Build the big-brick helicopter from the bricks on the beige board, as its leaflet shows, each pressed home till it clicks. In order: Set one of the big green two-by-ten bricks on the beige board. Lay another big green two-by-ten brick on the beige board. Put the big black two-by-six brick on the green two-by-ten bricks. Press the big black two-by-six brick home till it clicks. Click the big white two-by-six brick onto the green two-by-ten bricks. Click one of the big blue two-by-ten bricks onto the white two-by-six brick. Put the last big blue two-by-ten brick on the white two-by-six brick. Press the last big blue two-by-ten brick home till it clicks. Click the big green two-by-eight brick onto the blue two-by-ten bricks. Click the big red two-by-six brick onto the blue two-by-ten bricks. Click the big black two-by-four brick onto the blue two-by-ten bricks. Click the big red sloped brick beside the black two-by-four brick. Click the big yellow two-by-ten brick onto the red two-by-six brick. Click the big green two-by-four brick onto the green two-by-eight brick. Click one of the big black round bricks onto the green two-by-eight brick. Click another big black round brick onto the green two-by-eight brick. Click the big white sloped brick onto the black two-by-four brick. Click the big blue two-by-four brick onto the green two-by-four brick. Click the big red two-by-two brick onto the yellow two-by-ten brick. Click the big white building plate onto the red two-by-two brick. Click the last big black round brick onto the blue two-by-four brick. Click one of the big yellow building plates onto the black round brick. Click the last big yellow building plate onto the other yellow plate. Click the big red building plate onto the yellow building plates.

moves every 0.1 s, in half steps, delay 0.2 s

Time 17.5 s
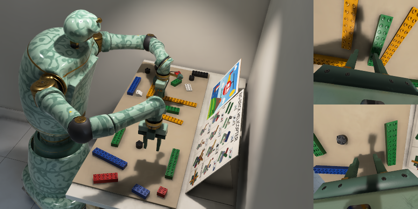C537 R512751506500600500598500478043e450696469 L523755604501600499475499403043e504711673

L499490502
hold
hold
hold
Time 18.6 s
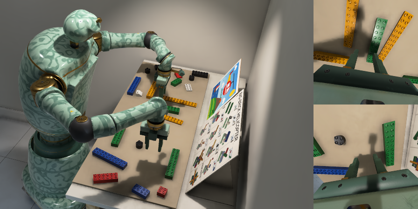C537 R516752505500600500598500478043e454697472 L524752601500600500476500403043e505709668

R577510480 L508512477
R558508486 L504506489498498499500
R534506491
R515502494
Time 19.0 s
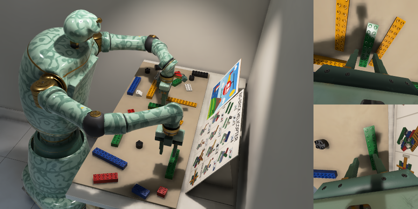C537 R532754501499600501598501478043e464698482 L527755595500600500479500402043e506710663

hold
R500498500
hold
hold
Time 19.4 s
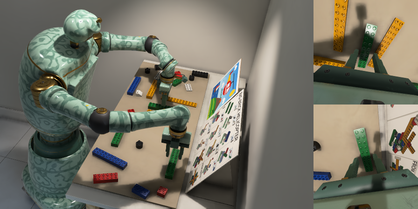C537 R536755500500600500598500478043e465698484 L527755594500600500479500402043e506711663

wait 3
L497510501
L496522498500502500500
L498536499
L498540499
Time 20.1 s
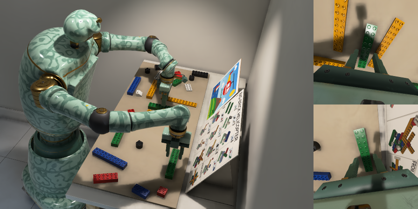C537 R536755500500600500598500478043e465698484 L527757594500600500479500402043e506712663

L497534501
L498520499500500500500
L500508500
hold
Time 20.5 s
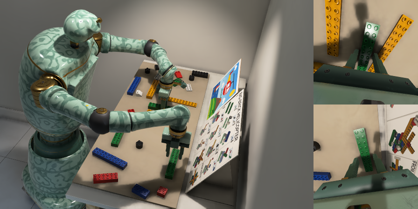C537 R536755500500600500598500478043e465698484 L527764594500600500478500402043e506717663

hold
L497500501500500500460
L497500501500500500460
L500498500500500500469
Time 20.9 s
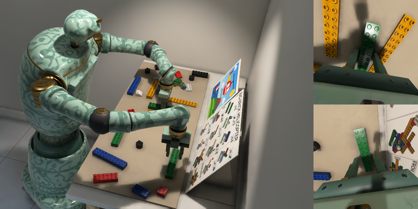C537 R536755500500600500598500478043e465698484 L527765594500600500479500402038e505718663

L500498500
hold
hold
hold
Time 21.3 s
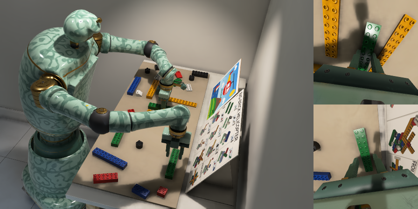C537 R536755500500600500598500478043e465698484 L527765594500600500479500402031e505718663

hold
L497498501
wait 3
L500486500
L498474499
L493462492
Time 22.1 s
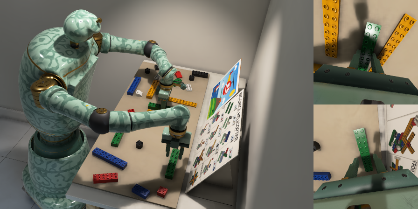C537 R536755500500600500598500478043e465698484 L527765594500600500479500402031e506717663

L488456480500498500500
L479460459
L471472441500498500500
L463486423500496500500
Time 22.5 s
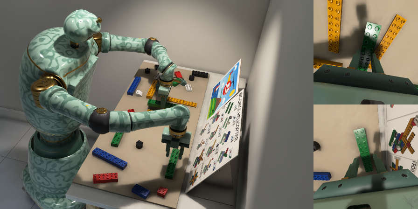C537 R536755500500600500598500478043e465698484 L525756591500600500479500402031e507710659

L460496414500496500500
L462510420498496499500
L466522433498496499500
L476526453
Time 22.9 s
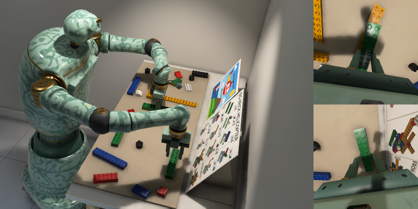C537 R536755500500600500598500478043e465698484 L517754574500600501482500402031e508708643

L484522471
L492512486
L498502499498500499500
L499498502
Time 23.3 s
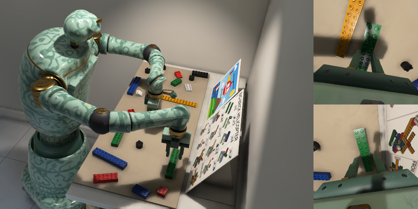C537 R536755500500600500598500478043e465698484 L513760564500600500483500401031e507711636

hold
hold
hold
hold
hold
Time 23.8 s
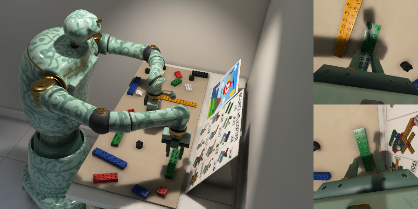C537 R536755500500600500598500478043e465698484 L513760564500600499483499401031e507711636

L500510500500498500500
L501522498
L500520500501500498500
L500512500
L500508500
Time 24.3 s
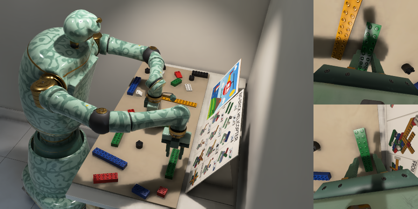C537 R536755500500600500598500478043e465698484 L513763564500600500484500401031e507713636

L499506502
L499504502
L498504499
L498504499
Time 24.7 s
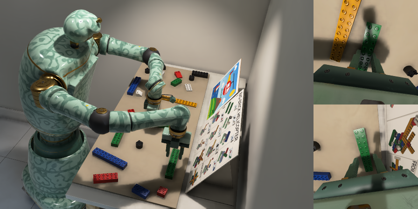C537 R536755500500600500598500478043e465698484 L513765564501600500484500401031e506714636

L499506502500498500500
L499506502
hold
hold
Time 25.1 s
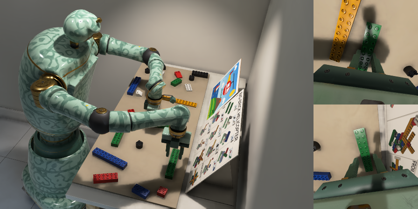C537 R535755500500600500598500478043e465698484 L513765564500600500484500401031e506715636

R497512501 L500504500
R496526500500502500500 L500502500
R496538500 L500500500
R497544501
R498536499
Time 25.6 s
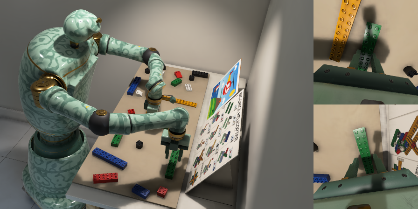C537 R535760500500600500597500477043e465701483 L513765564500600500484500401031e506715636

R500522500
R499510502
R499502502
hold
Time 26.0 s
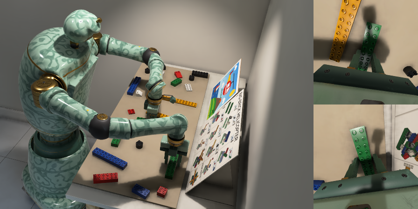C537 R535766500500600500597500477043e465704483 L513765564500600500485500401031e506714636

R498498499500500500460 L497500501501500498510
R498498499500500500460
R500498500500500500462
R499498502
hold
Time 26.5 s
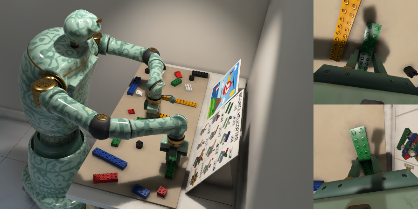C537 R535767500500600500597500477031e465704483 L513765564500600500485500401041e506714636

hold
hold
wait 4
R497486501 L500488500
R496470503500502500500 L499474502
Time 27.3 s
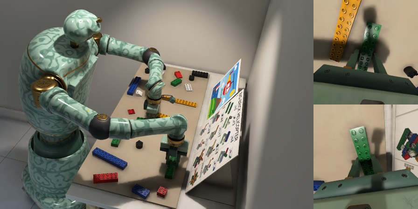C537 R535766500500600500597500477031e465704483 L513765564501600500485500401041e506714636

R491454513500514500500 L500462504
R480446528500530500500 L502458513500494500503
R464444553500556500500 L508464536500482500500
R452450576500580500500 L514474562499468502500
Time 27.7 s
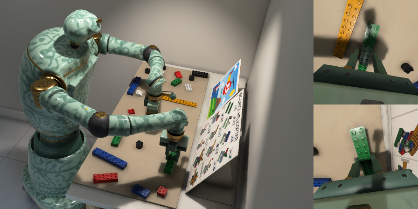C537 R533758503500600500594500466030e463699482 L514758565501600500486500401044e507709637

R445464588500590500500 L520486588499454502500
R441482591502596501500 L526496607500444500500
R441506591502598501500 L527500617500440500500
R442526589502594501500 L527500617500438500500e481496606
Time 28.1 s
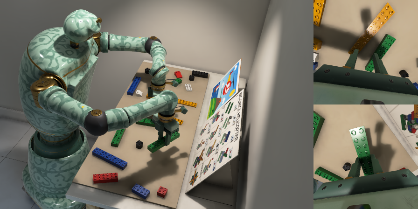C537 R521750521501600499553499415031e462698480 L518755583501600500519500402044e508704655

R449538581503584499500 L528502620501438503500
R458544564503568499500e509556512 L529502618501440503500
R474540538502542501500 L527500617502438501500
R489530517502520501500 L527500617502438501500
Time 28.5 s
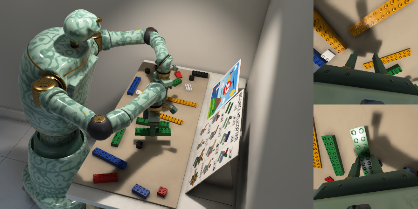C537 R510757538500600500493500400031e464707483 L524755609500600499561499421044e502703678

R494516506 L529500618500440500500
L529500618500438500500
L529500618502438501500
L528500616502440501500
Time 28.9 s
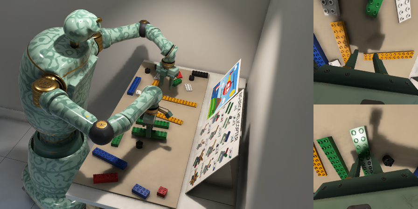C537 R509762540500600500484500401031e464711483 L530755635500600499591499458044e491702697

R500498500 L526500610502444501500
L523500599500448500500
L517500573500462500500
L510498544500478500500
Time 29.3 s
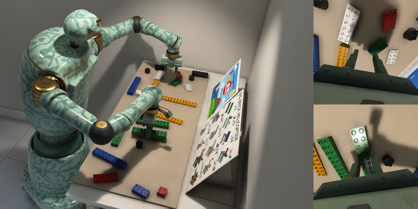C537 R509762540500600500484500401031e464711484 L536755660500600499600500500044e481703707

L503498520503490499500
hold
hold
L500498500500500500500
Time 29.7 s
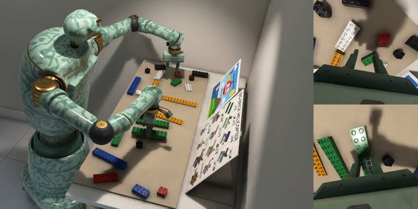C537 R509762540500600500484500401030e464711483 L537755666500600500599500511044e479703709

hold
hold
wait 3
R497508501
R496518498498502499500
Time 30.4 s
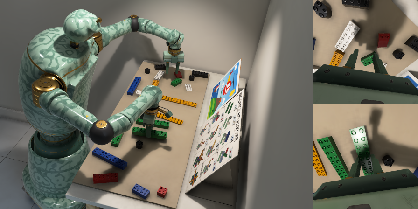C537 R509762540500600500484500401030e465711484 L537755666500600500599500511044e479703708

R496518498
R498510499
R500506500
R500506500
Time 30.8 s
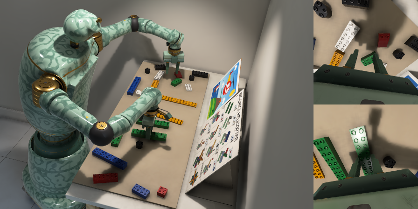C537 R509765540500600499483499401030e464713483 L537755666500600500599500511044e479703708

R497506501
R497504501
hold
hold
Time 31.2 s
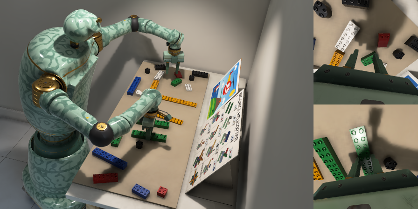C537 R509766540500600500483500401031e464714483 L537755666500600500599500511044e479703708

hold
R500500500501500498510
hold
hold
hold
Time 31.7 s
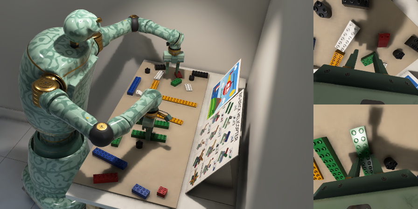C537 R509766540500600500483500401040e464714483 L537755666500600500599500511044e479703708

hold
hold
R498478499 L496500507500486500500
R496456498 L495500518500470500500
R483440493498508499500 L492498532500446500500
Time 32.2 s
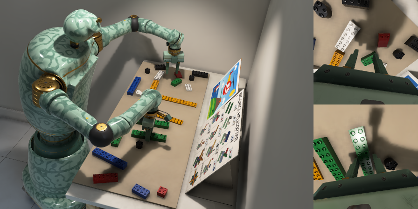C537 R509766540500600500483500401040e464713483 L537755666500600500599500512044e479703709

R468436483500516500503 L489498542500424500500
R441454466500530500500 L487498550500412500500
R418480450500544500500 L487500552500408500500
R407494445502550501500 L487500552500406500500
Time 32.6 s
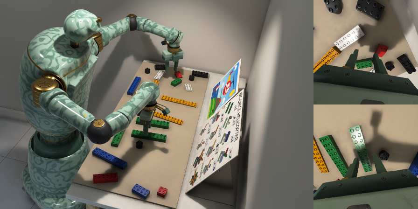C537 R504753537501600500475500403043e460707477 L536755673500600500583500556044e473703713

R411498447501548503500 L487498552500406500500
R431500460501536503500 L488498551500408500500
R456502476499522502500 L488500546500416500500
R479502488499512502500 L491500534500438500500
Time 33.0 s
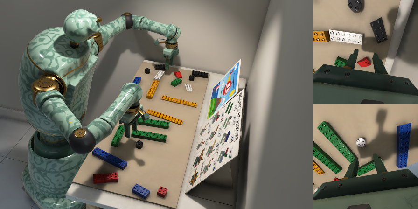C537 R485752526501600500443501418043e445710465 L533755685500600500525500597044e467703717

L495500522500462500500
L498498512500482500500
L498498504
hold
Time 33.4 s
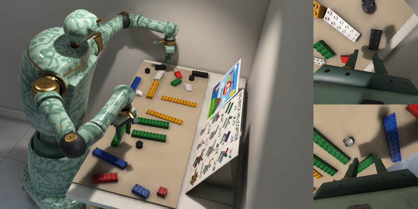C537 R481752524500600500437500422043e443710464 L531755692500600500484500599044e464703718

L498500499500500500500
B500500499
L500498500 B500502491
B499507476
B498512460
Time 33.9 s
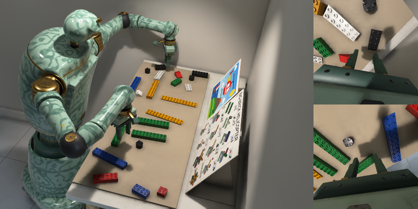C537 R481752523500600500437500423043e442710463 L532756691500600500483500599044e465703718

B497515447
B497517439
B497519435
B497518437
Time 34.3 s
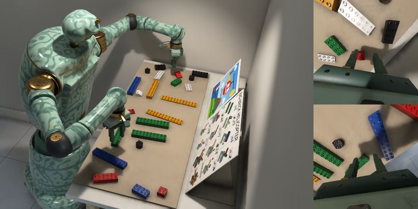C537 R471752517500600500427500432043e421710463 L544755677500600499497501600044e483703710

B497516444
B497513456
B498509471
B499504487
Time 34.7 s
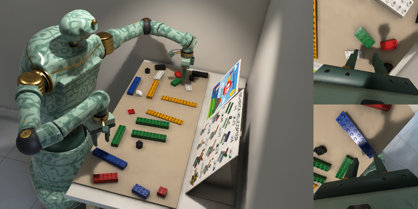C537 R456752510500600500416500446043e399710466 L556755654500600500515500599044e502703699

hold
hold
hold
hold
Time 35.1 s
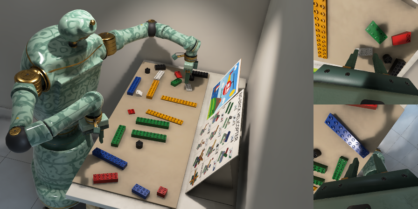C537 R453752509500600500414500449043e396710467 L558755649500600500519500598044e504703698

L508498511
L515496527
L530498549
L547498569
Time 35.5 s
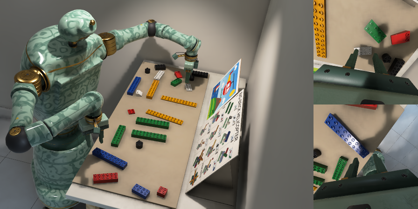C537 R453752509500600500414500449043e396710467 L560755652500600500518500598044e504703698

L555500583
L559500589
L558498586
L551498578
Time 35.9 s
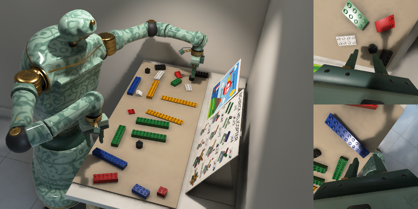C537 R453752509500600500414500449043e396710466 L572755670500600499518501598044e505704697

L536500556
L522500535
L511498517
hold
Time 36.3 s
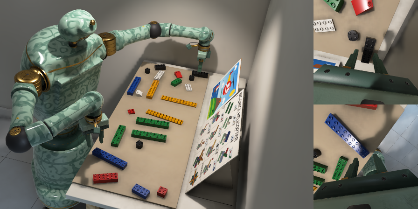C537 R453752509500600500414500449043e396710466 L580755682499600499519501598044e508704693

hold
hold
hold
hold
L501500498
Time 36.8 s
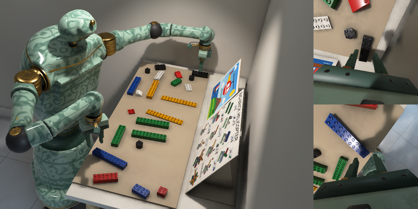C537 R453752509500600500414500449043e396710467 L580755683500600500518500598044e509704693

hold
hold
L498498499
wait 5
L500510500502498501500
L502522501
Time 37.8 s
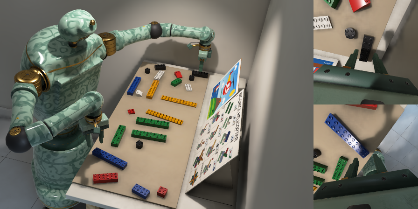C537 R453752509500600500414500449043e396710467 L580755683500600500518500598044e509704693

L502534501
L499540502
L499532502
L499520502
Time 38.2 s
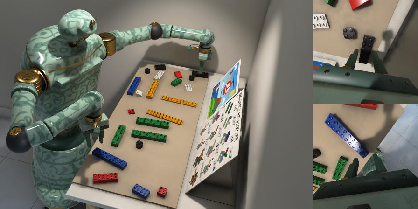C537 R453752509500600500414500449043e396710467 L581761683499600500518500598044e509706692

hold
L498502499
hold
L499498502500500500460
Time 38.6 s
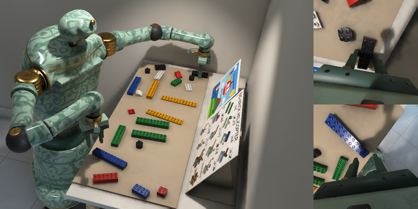C537 R453752509500600500414500449043e396710467 L581765683500600500518500598044e509706692

L499498502500500500460
L500498500500500500469
hold
hold
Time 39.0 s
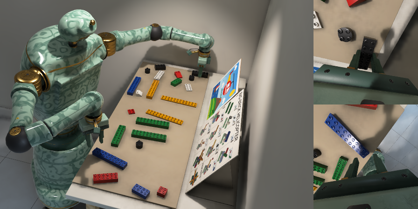C537 R453752509500600500414500449043e396710467 L581765683500600500518500598031e509706692

hold
L497488501
L498474499
L497460496
L494450490500504500500
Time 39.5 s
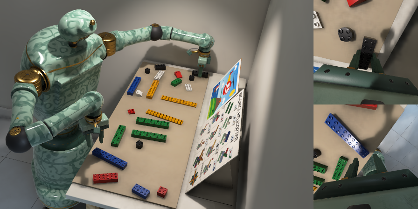C537 R453752509500600500414500449043e396710467 L581763683500600500518500598031e509706692

L482452465500512500500
L471462436500520500500e489486512
L459478412500530500500
L451490394499536502500
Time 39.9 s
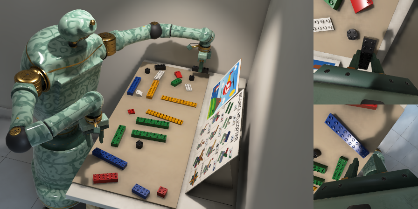C537 R453752509500600500414500449043e396710467 L578754677500600501524499597031e508703694

L449498385499540502500
L448500383499540502500
L445500383499540502500
L445500383499540502500
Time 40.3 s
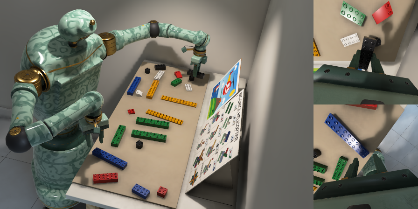C537 R453752509500600500414500449043e396710467 L568752654501600501549499587031e509703693

L448500383499540502500e530492457
L448500383499540502500e533490448
L447500384499538502500e532488442
L446500386499538502500e534494434
